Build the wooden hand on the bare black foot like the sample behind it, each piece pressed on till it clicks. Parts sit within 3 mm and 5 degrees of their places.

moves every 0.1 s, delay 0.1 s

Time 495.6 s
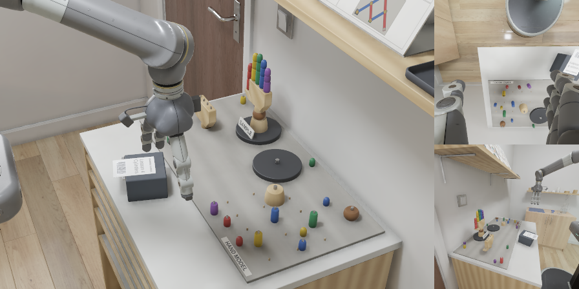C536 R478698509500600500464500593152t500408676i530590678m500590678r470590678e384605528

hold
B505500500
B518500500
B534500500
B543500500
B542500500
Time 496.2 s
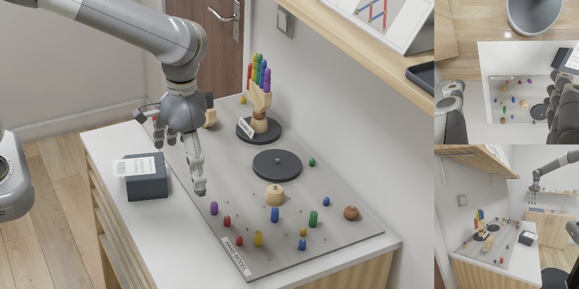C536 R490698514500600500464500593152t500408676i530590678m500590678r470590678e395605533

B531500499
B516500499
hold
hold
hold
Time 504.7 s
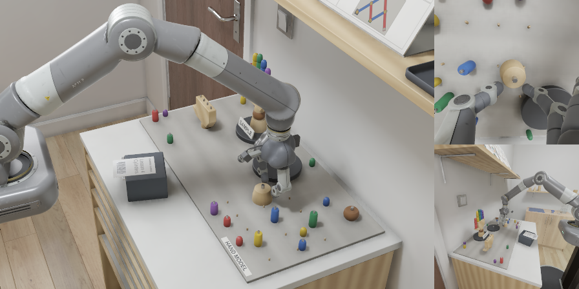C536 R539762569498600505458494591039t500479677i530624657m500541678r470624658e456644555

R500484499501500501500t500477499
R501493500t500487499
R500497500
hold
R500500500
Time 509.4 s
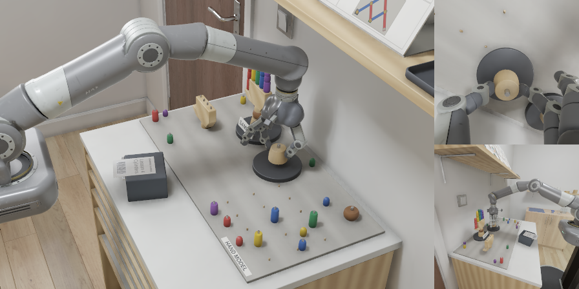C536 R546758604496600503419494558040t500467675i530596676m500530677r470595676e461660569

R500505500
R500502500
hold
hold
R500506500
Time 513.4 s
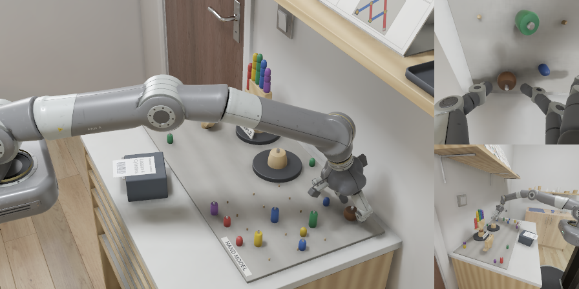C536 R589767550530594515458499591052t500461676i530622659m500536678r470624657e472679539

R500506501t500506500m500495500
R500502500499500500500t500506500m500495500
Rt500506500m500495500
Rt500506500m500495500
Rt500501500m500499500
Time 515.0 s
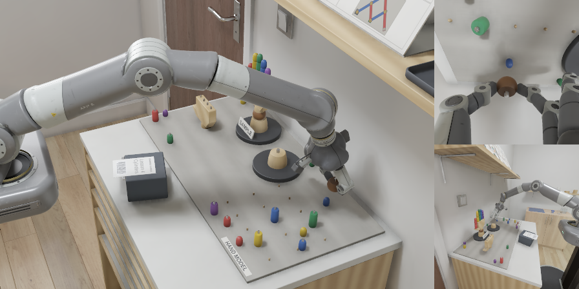C536 R577754565529594519454496589033t500471675i530608670m500527677r470606671e464656544

R467485541500497501500
R466488540500496501500
R465491540500495501500i500495503r500496501
R466494540500495501500i500493504
R468502539500495501500
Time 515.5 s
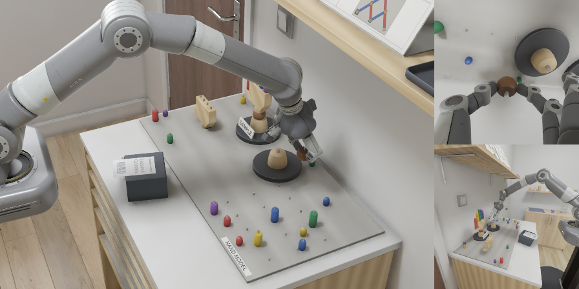C536 R559746587528594521448496585033t500471675i530607671m500527677r470597675e452639552

R472510534500495501500
R480515523500496501500i500497501
R489515514
R495509506501499500500
Ri500497501
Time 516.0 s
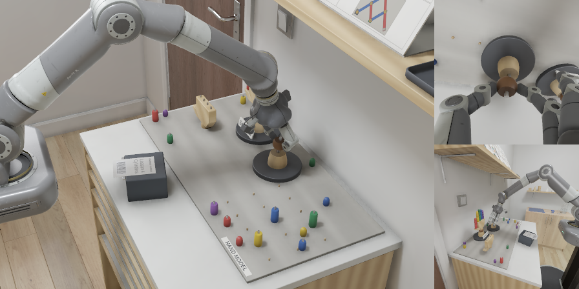C536 R546751603525594523442496582033t500471675i530599675m500527677r470594676e448635558

hold
hold
R501501500
R500503500
R500506500e501502506
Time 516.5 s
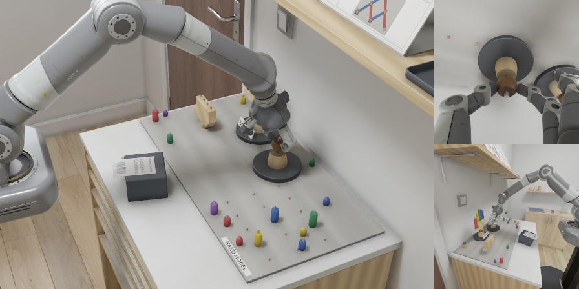C536 R545752604525594524442495581033t500471675i530596676m500527677r470594676e449636558

R500508500e502503506
R500506501e502502502
Re501501500
hold
hold
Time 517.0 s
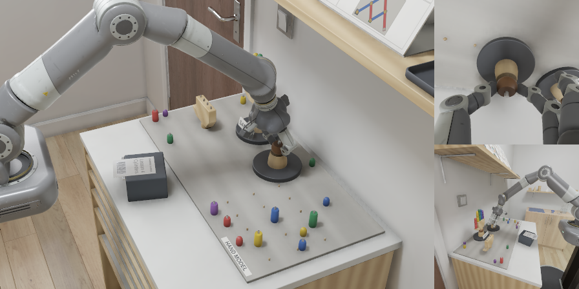C536 R545755604525594524442495581033t500471675i530596676m500527677r470594676e449637559

R500504500
R500509500
R500511500
R500513500
R500513500499500501500
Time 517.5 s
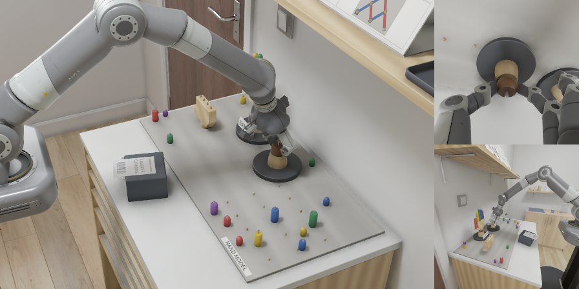C536 R546756604526594524442496581033t500472675i530596676m500528677r470594676e450637559

hold
hold
R500506500500500501500t500514495i500499500m500476492
R500501500t500499500i500499500m500499500
R501500500501500500500t500499500i500501500m500501500
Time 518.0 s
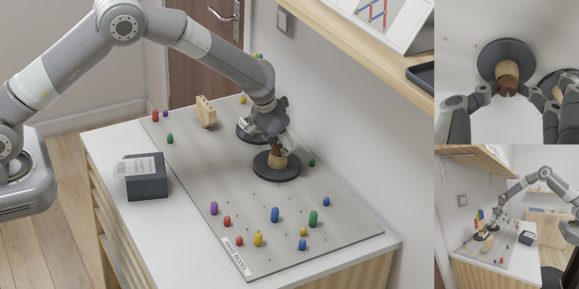C536 R546756604526594523441496581033t500472674i530595676m500529678r470594676e450637560

R500498499501500500500t500498500i500501500m500502500
R497488499501501501500t500497500m500503500
R491477499500504502500t500491501i500508496m500507500r500509496
R473473497499513504500t500482501i500517490m500515500r500519490
R457477496499522507500t500475501i500517490m500522500r500518490
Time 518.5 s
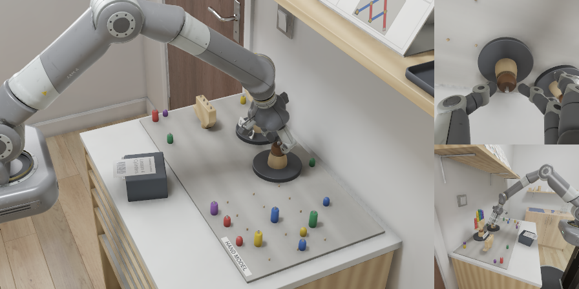C536 R544751603526594523444495582042t500468675i530597675m500533678r470596675e447634559

R453482497498528508500t500471501i500516489m500526500r500516490
R457487499497530509500t500473500i500513491m500525500r500513490
R464490503498530509500t500481500i500511492r500511492
R469492505499531509500r500507494
R475494506500531508500r500504497
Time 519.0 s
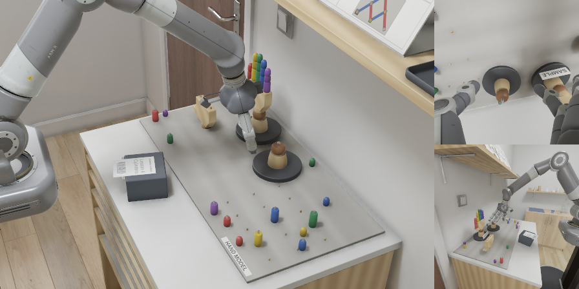C536 R520741603520598509498492600112t500432676i530623659m500567678r470622659e426620570

R479495508500530508500
R482495510501530508500i500501499
R484496511503530508500
R485496511504530507500
R487496512505530507500
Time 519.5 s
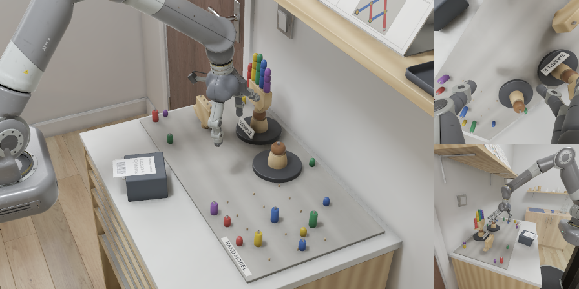C536 R509738607510599504549492587116t500430676i530624657m500569678r470625657e422620575

R487496513506530507500
R487496513507529506500e493499505
R486495515509529505500
R485493517510529505500
R485492518511528504500
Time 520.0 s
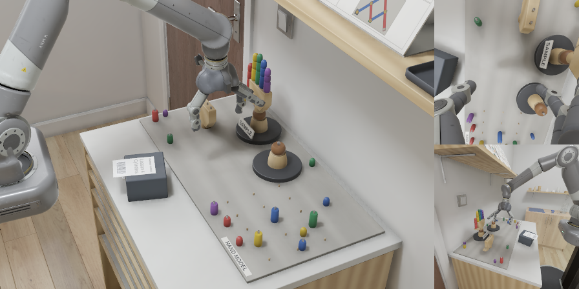C536 R502736615503599513589492544116t500429676i530625657m500569678r470625657e418619578

R485494521512528503500
R486496525512529502500
R489498526511529500500
R492501528509529499500
R493503530508529498500
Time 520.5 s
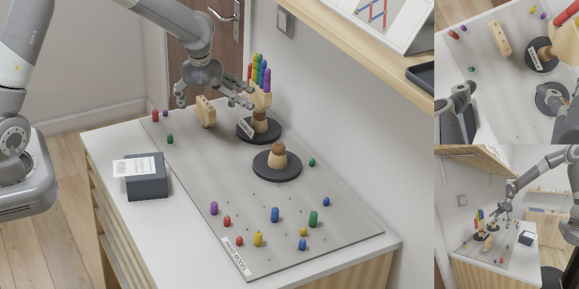C536 R495733627511595531599493488116t500429676i530625657m500569678r470625657e410614576

R495506530507530497500
R496508530506531497500
R497509530504530497500e472512537
R498509530503528497500e467519545
R498510529503527496500
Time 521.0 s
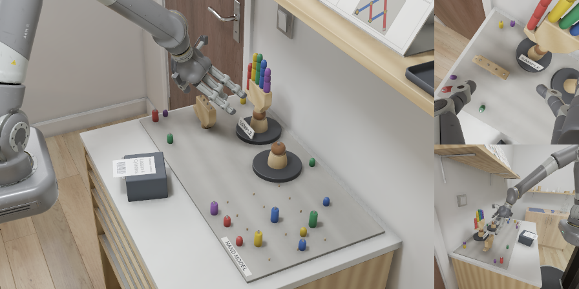C536 R493736643533590529576494435116t500429676i530625657m500569678r470625657e398616588

R499511527502527496500
R500510524501522496500
R500511518501515497500
R500508508501508498500
R500503502
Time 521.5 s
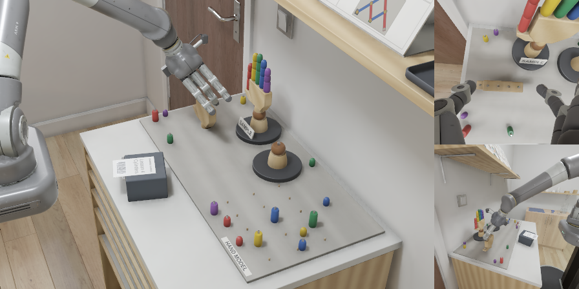C536 R492742657547587515540494409116t500429676i530625657m500569678r470625657e381633612

hold
R500501500500500500500
hold
hold
R500499499
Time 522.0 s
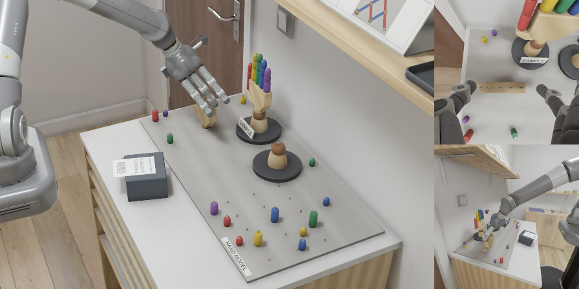C536 R492743658549586514538494408116t500429676i530625657m500569678r470625657e379635614

hold
R501499498
hold
hold
hold
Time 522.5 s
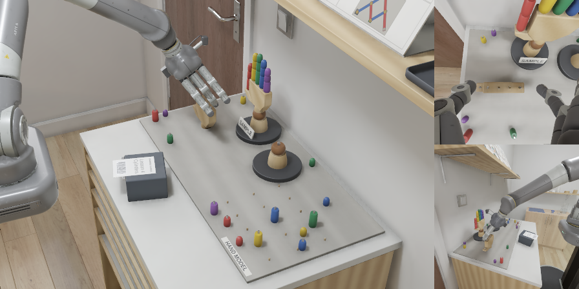C536 R493743657548586514538494408116t500429676i530625657m500569678r470625657e380635614

R500513500501499501500t500505500m500495500
R501524500502498501500
R502526500503498501500
R500520500503499501500m500495500
R499513499502499501500m500495500
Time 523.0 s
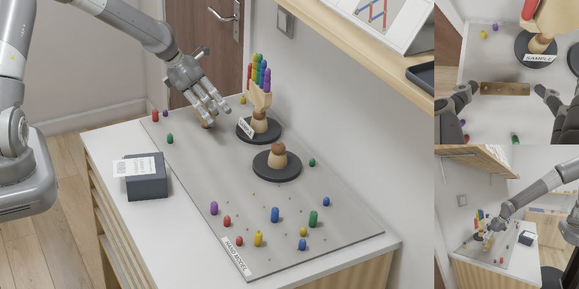C536 R493752657547587518540497409108t500433676i530625657m500564678r470625657e385635613

R500506499t500502500m500495500
R500502500t500503500m500495500
Rt500504500m500495500
Rt500504500m500495500
Rt500504500m500495500
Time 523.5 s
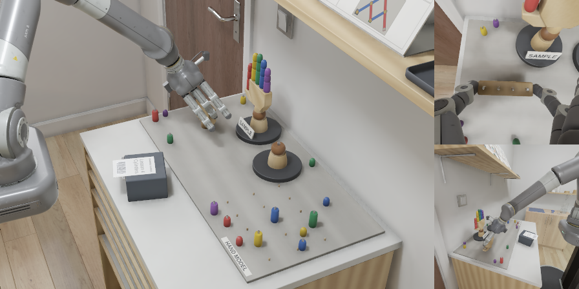C536 R493755657546587519541498409097t500437676i530625657m500557678r470625657e389635613

Rt500504500m500492500
Rt500516500i500495504m500474498r500497503
Rt500528498i500493506m500457492r500493506
Rt500533497i500493506m500452489r500491508
Rt500535496i500492506m500451488r500492506
R500500501t500535496i500492506r500492506
Ri500492506r500493505
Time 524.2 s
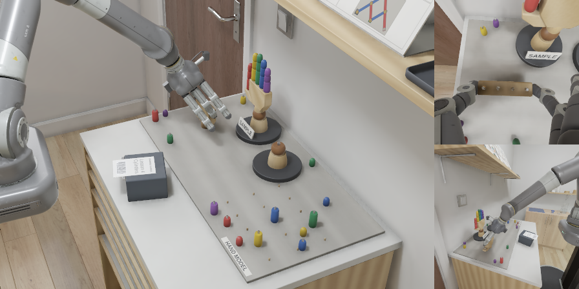C536 R493755657546587519541498409093t500438676i530617663m500554678r470616664e389635613

Ri500492505m500450488r500497502
Ri500492505
Ri500493504
R500493500i500492504
R501481499
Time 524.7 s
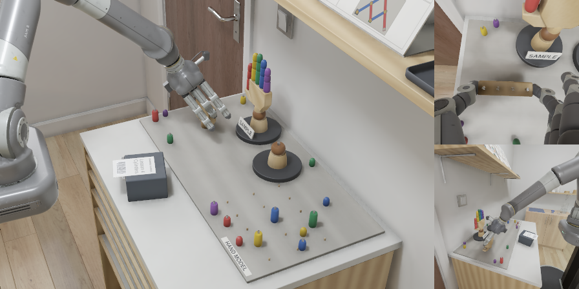C536 R493755657546587519541498409093t500439676i530605671m500555678r470605672e388635613

R513471491i500494503
R532467477i500494503
R544471466
R546474461
R541478459
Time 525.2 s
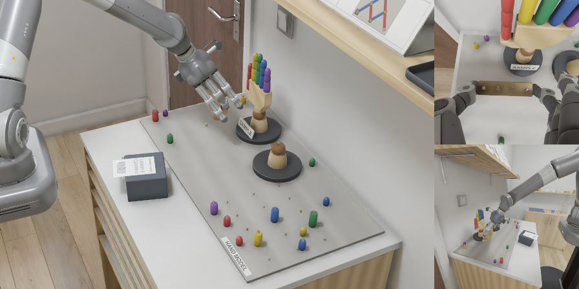C536 R507740647546587519541498409093t500439676i530595676m500555678r470605672e397628604

R538481456
R537483454
R537485454
R537488455
R539491456
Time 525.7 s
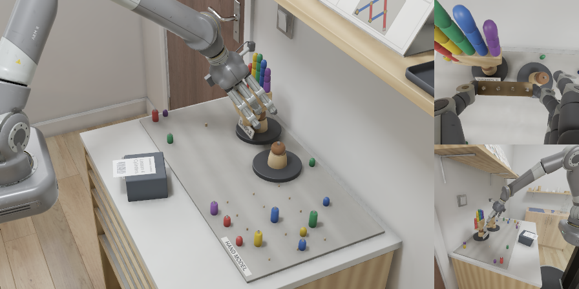C536 R526731625546587519541498409093t500439676i530595677m500555678r470605672e409624594

R535495460
R528498468e521506491
R519501478e515506495
R511505487e511504496
R506505493
